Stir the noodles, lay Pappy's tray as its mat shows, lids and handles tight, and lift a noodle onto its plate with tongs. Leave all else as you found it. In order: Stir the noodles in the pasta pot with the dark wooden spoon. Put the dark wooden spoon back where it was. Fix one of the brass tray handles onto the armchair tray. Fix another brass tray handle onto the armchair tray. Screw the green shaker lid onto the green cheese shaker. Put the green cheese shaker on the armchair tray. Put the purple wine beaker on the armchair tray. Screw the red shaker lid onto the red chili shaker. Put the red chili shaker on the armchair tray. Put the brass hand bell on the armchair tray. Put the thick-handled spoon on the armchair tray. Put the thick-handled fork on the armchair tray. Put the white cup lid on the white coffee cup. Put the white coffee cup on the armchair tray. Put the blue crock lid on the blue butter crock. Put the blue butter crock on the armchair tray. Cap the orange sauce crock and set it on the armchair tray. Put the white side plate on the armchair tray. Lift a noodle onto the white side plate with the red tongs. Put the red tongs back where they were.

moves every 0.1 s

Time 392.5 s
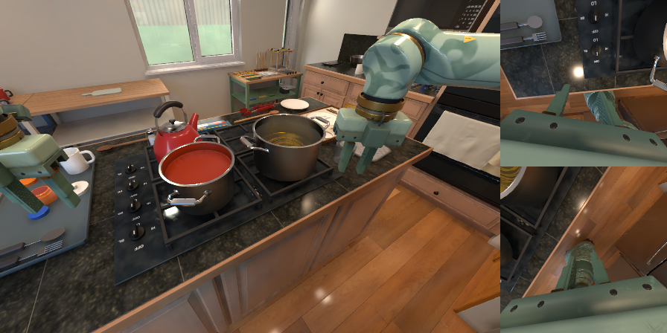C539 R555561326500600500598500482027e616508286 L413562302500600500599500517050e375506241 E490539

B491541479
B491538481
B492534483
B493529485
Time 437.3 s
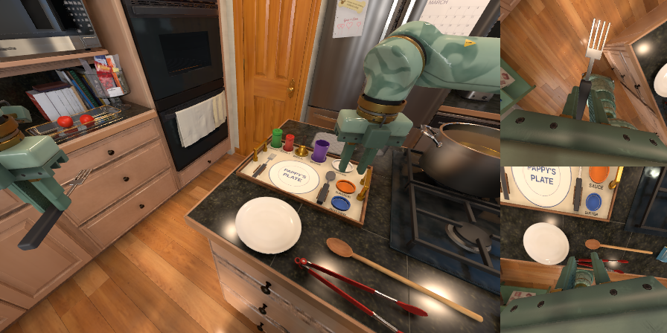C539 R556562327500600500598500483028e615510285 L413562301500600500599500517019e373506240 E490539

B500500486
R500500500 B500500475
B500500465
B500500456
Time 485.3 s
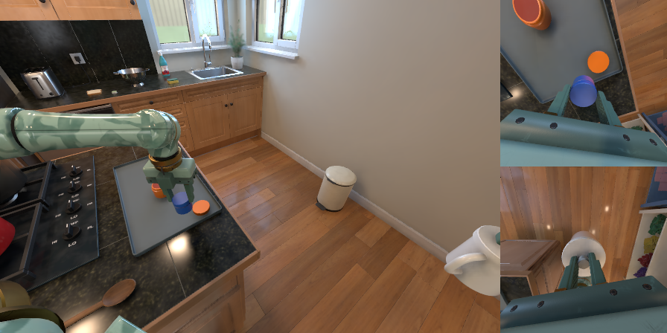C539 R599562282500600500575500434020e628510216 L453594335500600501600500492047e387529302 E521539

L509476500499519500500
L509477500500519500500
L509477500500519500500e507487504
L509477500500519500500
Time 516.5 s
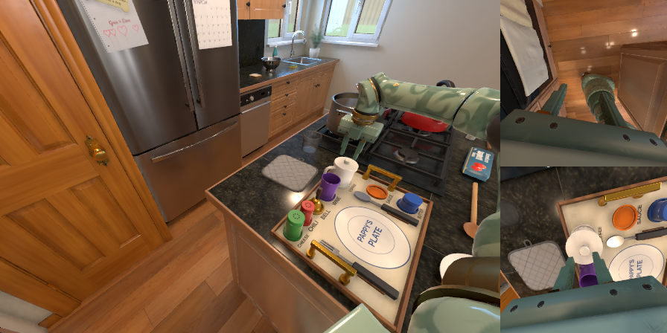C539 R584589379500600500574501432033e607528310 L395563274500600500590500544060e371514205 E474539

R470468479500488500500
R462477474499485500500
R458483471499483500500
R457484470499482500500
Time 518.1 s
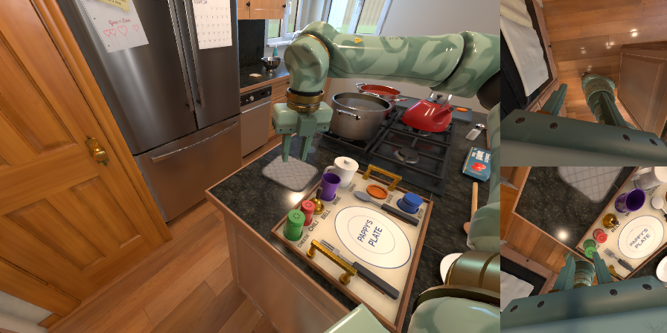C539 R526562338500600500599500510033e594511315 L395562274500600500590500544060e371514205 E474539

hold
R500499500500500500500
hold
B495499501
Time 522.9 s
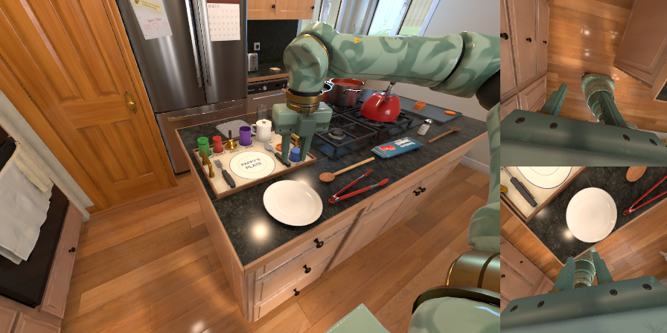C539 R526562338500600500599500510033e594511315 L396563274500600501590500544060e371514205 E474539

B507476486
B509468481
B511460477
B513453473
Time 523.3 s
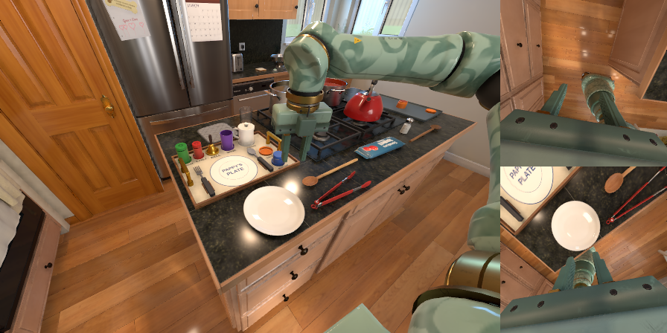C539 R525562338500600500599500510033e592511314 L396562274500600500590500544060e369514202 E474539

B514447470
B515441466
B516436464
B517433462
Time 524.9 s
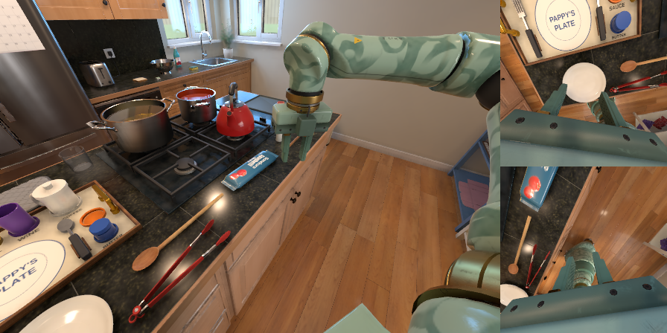C539 R525563338500600500599500510033e592511314 L395562274499600500590500544060e370514203 E474539

B505484490
B502492495
hold
hold
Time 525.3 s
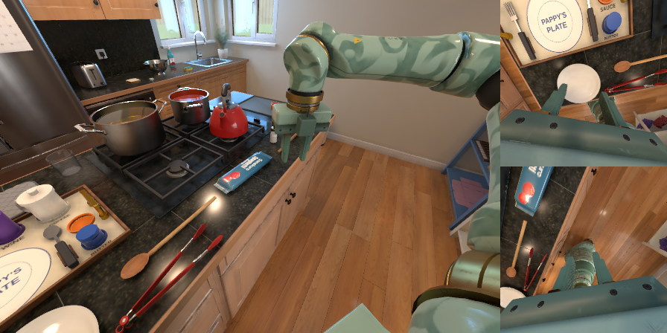C539 R525562338500600500599500510033e594511315 L395562274500600500590500544060e371514205 E474539

hold
hold
hold
hold
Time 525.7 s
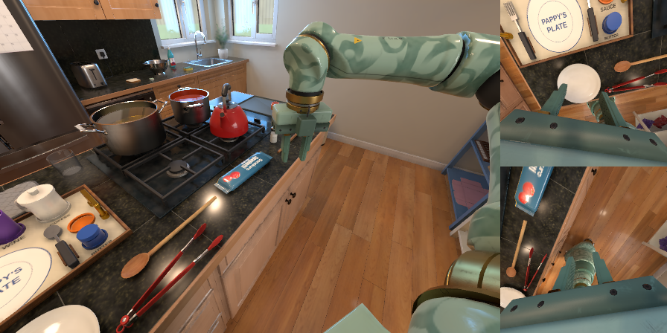C539 R525562338500600500599500510033e594511315 L395562274500600500590500544060e371514205 E474539

hold
hold
B502498498
B504495496
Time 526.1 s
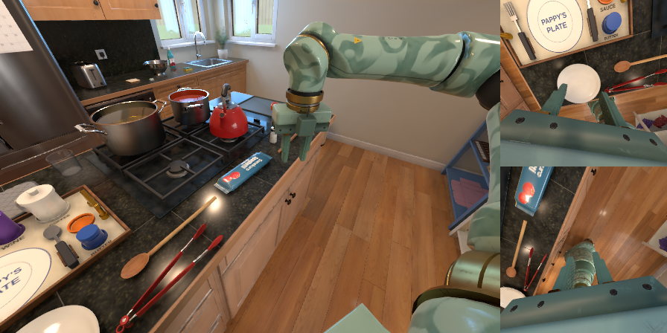C539 R525562338500600500599500510033e594511315 L395562274500600500590500544060e371514205 E474539

B507491494
B510488492
B513484489
B515482487
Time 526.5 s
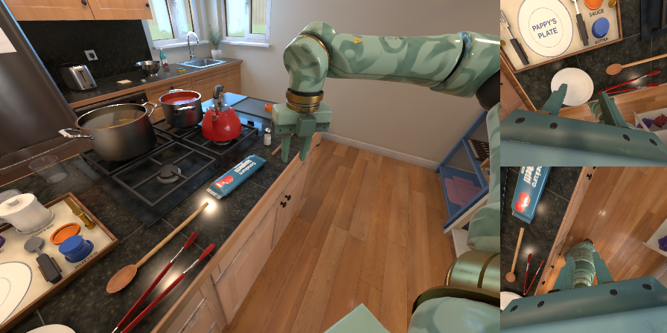C539 R525562338500600500599500510033e593511314 L395562274500600500590500544060e371514203 E474539

B517479485
B519476484
B521473482
B523472480
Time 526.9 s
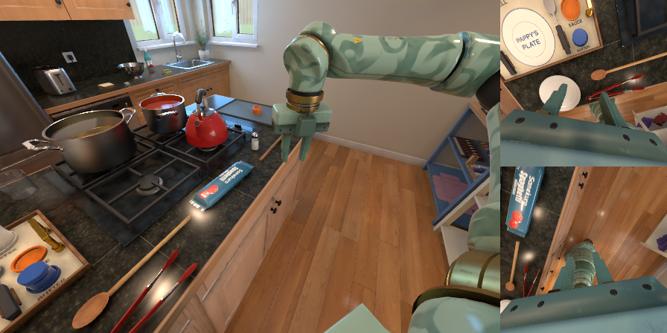C539 R525562338500600500599500510033e592511314 L395562274500600500590500544060e370514202 E474539

B524469478
B526467477
B527466477
B528465476
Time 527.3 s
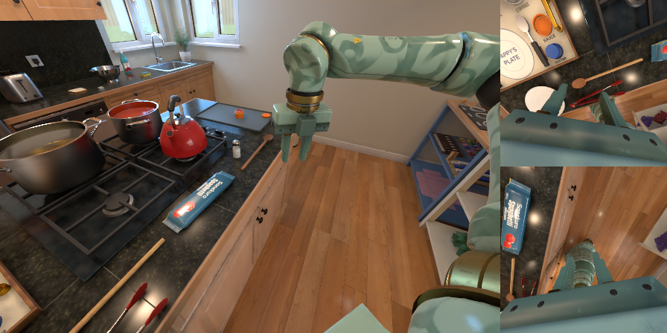C539 R525562338500600500599500510033e592511314 L395562274500600500590500544060e370514202 E474539

B529463475
B529463474
B529462474
B529462474
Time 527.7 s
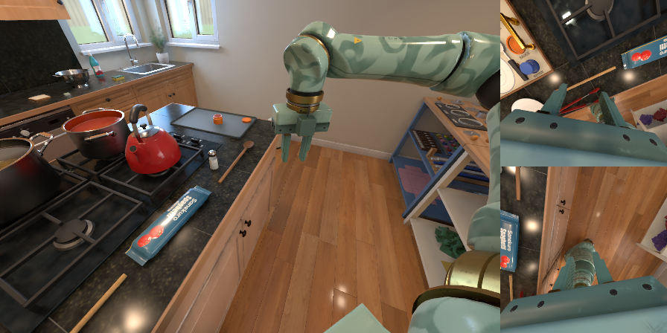C539 R525562338500600500599500510033e594511315 L395562274500600500590500544060e371514205 E474539

B530462474
B530464474
B529464474
B528464475
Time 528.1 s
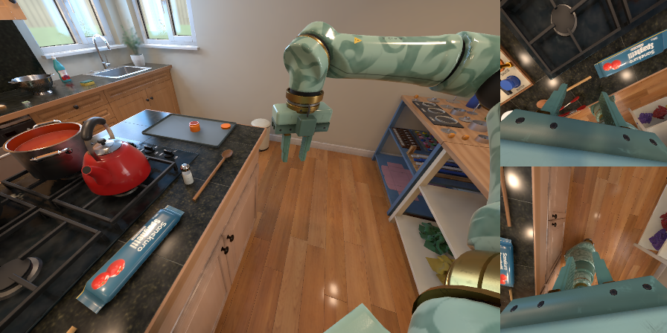C539 R525562338500600500599500510033e592511313 L396562274500600500590500544060e370514201 E474539

B527466477
B526468478
B524470479
B522471480
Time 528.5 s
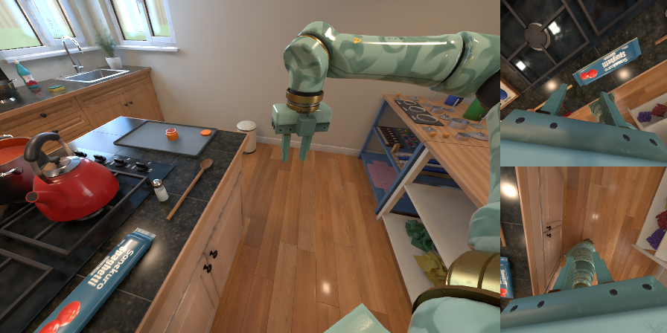C539 R525562338500600500599500510033e593511314 L395562274500600500590500544060e370514202 E474539

B520474482
B518477484
B517480486
B514482488
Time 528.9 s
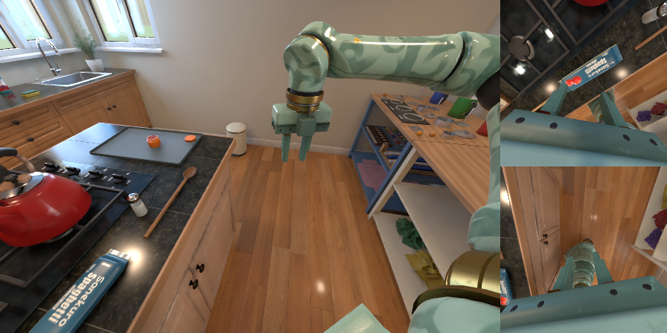C539 R525562338500600500599500510033e593511314 L395562274500600500590500544060e370514203 E474539

B512485490
B509489492
B507492494
B504495496
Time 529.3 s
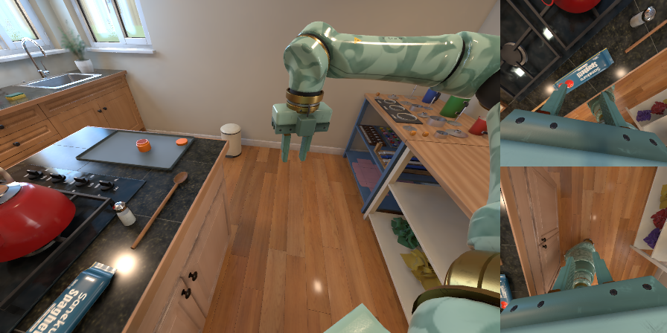C539 R525562338500600500599500510033e594511315 L395562274500600500590500544060e371514204 E474539

hold
B501499499
B503499499
B505498498
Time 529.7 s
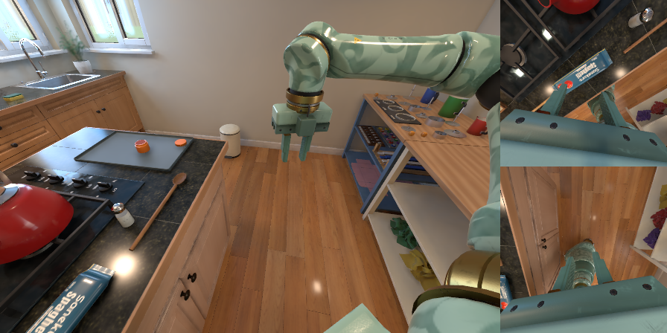C539 R525562338500600500599500510033e594511315 L395562274500600500590500544060e371514205 E474539

B507496498
B509495497
B511494496
B513493495
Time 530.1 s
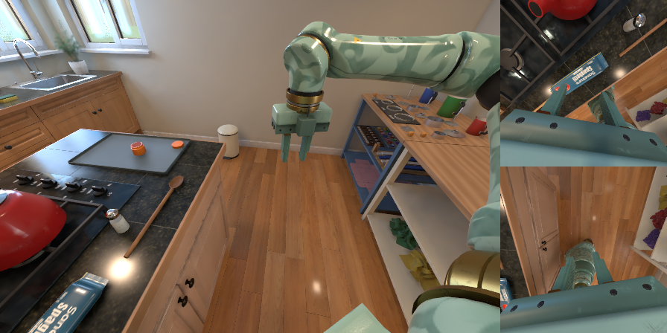C539 R525562338500600500599500510033e594511315 L395562274500600500590500544060e371514205 E474539

B515492494
B516491494
B518490493
B520489493
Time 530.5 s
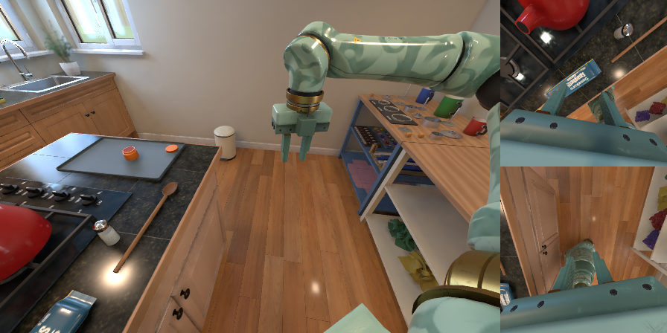C539 R525562338500600500599500510033e594511314 L395562274500600500590500544060e371514204 E474539

B521488492
B522488491
B524487490
B525486490
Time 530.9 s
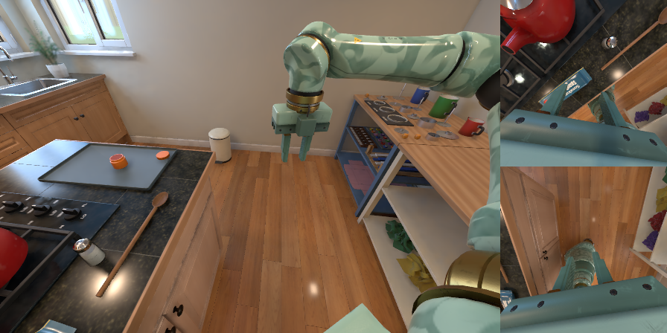C539 R525562338500600500599500510033e594511314 L395562274500600500590500544060e371514203 E474539

B526485490
B527485490
B529485489
B529484489
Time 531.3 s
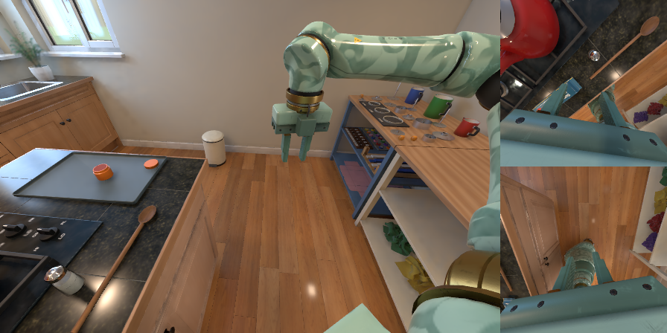C539 R525562338500600500599500510033e594511315 L395562274500600500590500544060e371514205 E474539

B530483489
B530483489
B531483488
B531483488
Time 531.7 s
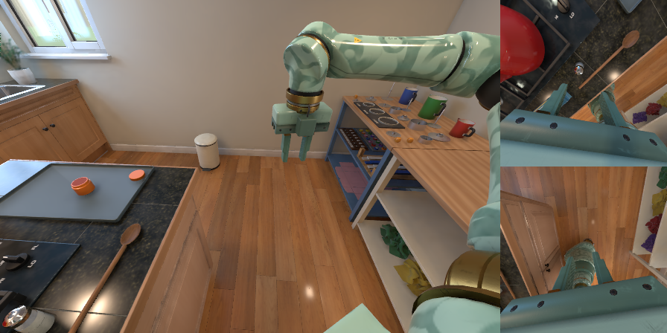C539 R525562338500600500599500510033e593511313 L395562274500600500590500544060e371514203 E474539

B532483488
B531483488
B531482488
B531482488
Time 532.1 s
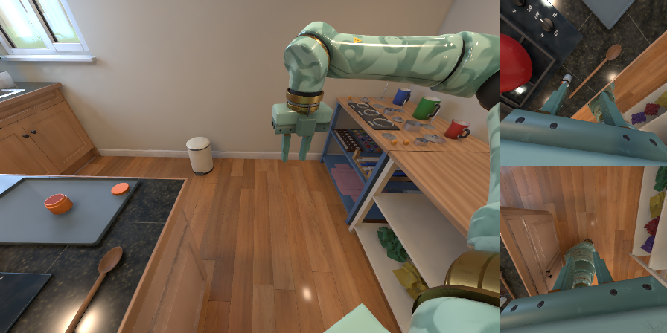C539 R525562338500600500599500510033e593511313 L395562274500600500590500544060e371514203 E474539

B531483488
B530484488
B530484488
B530484489
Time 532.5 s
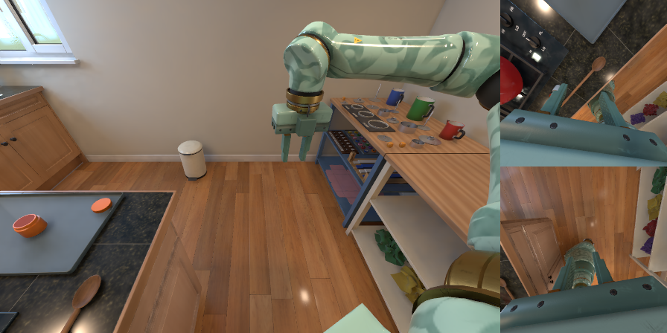C539 R525562338500600500599500510033e594511314 L395562274500600500590500544060e371514203 E474539

B529484489
B527484490
B526485490
B525486490
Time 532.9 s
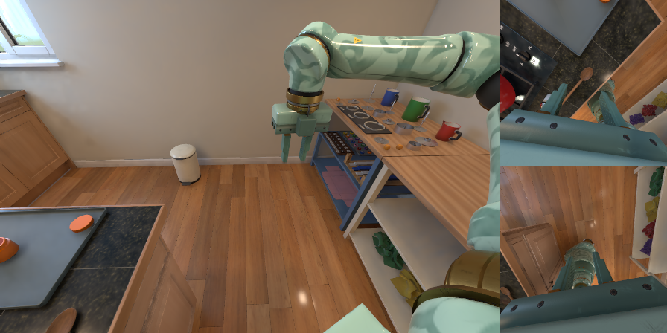C539 R525562338500600500599500510033e593511314 L395562274500600500590500544060e371514203 E474539

B524487490
B523488491
B521488492
B520489493
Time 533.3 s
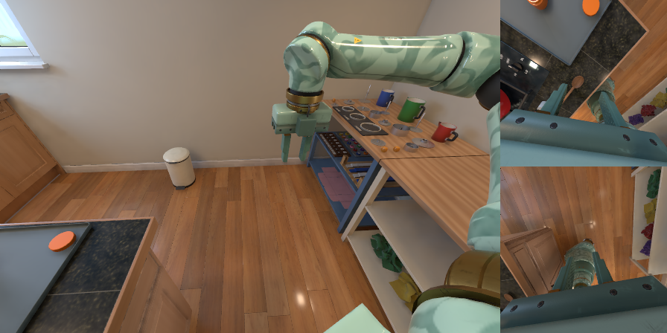C539 R525562338500600500599500510033e594511314 L395562274500600500590500544060e371514203 E474539

B518490493
B517491494
B515492494
B513493495
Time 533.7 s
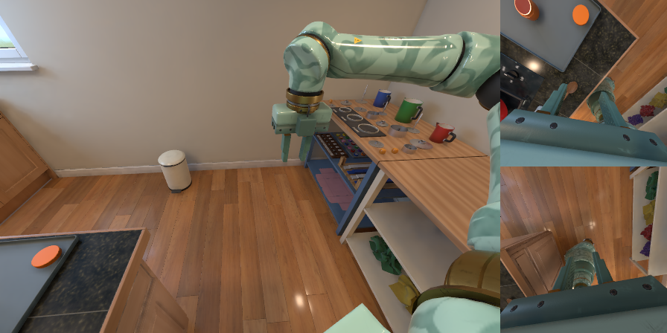C539 R525562338500600500599500510033e594511314 L395562274500600500590500544060e371514204 E474539

B511494496
B509495497
B507496497
B505497498
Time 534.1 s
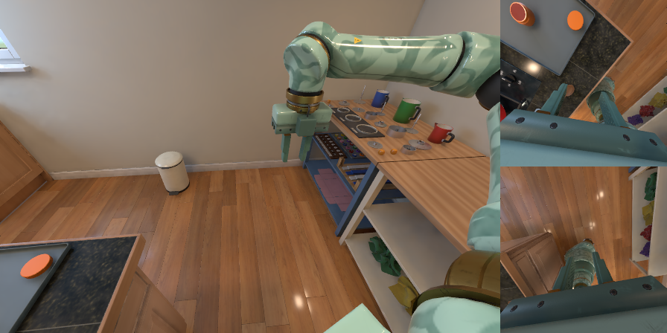C539 R525562338500600500599500510033e594511314 L395562274500600500590500544060e371514204 E474539

B504498499
hold
hold
hold
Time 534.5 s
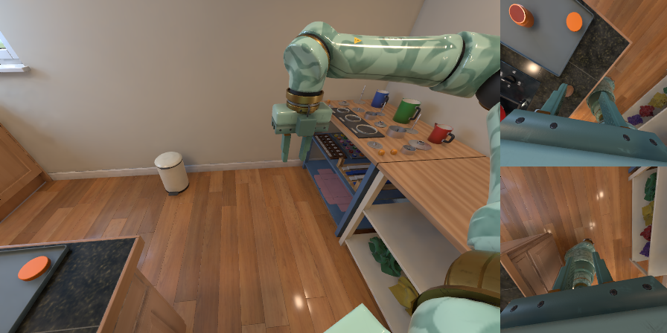C539 R525562338500600500599500510033e594511315 L395562274500600500590500544060e371514205 E474539

hold
hold
hold
E508500
E532500
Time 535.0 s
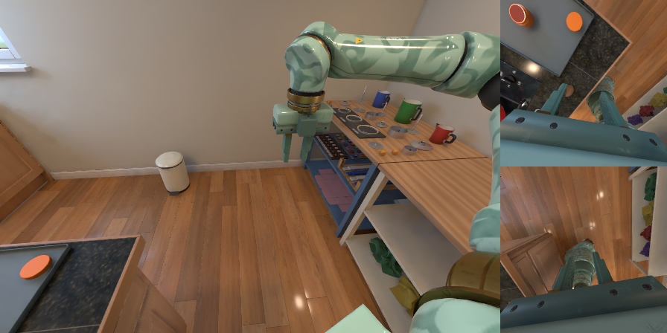C539 R527562337500600500600500509033e595511314 L396562275500600500590500543060e371514207 E475539

E565500
E594500
E607500
E598500
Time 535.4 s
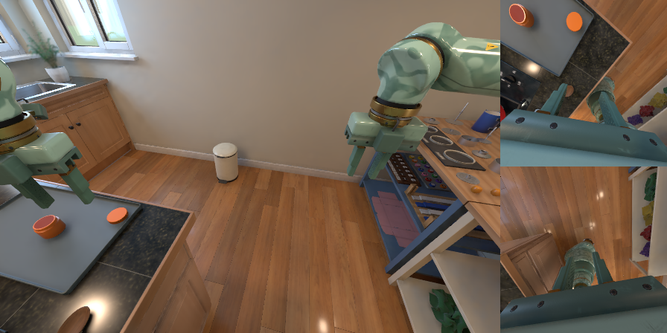C539 R565562320500600500596500472033e620511273 L421562309500600500600500508060e372514255 E496539

E570500
hold
hold
hold
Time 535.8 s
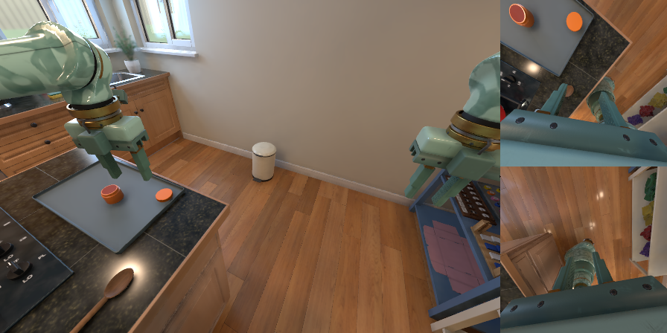C539 R581562306500600500589500455033e627511250 L437562322500600500599500489060e380514277 E506539

hold
hold
hold
L497508507500496500515
L494518515500491500500
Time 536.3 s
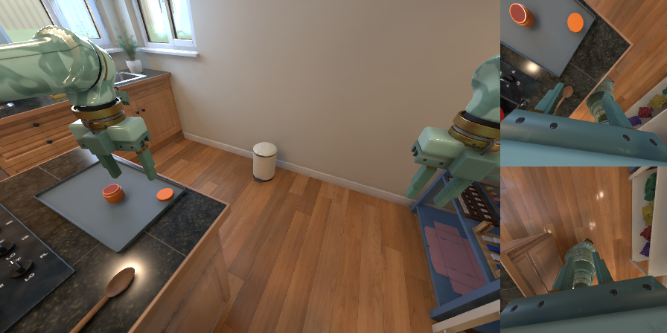C539 R582562306500600500589500455033e627511250 L437565325500600500600500493075e380514278 E506539

L491528523500485500500
L489534527500482500500
L488537530500481500500
L488537530501481500500
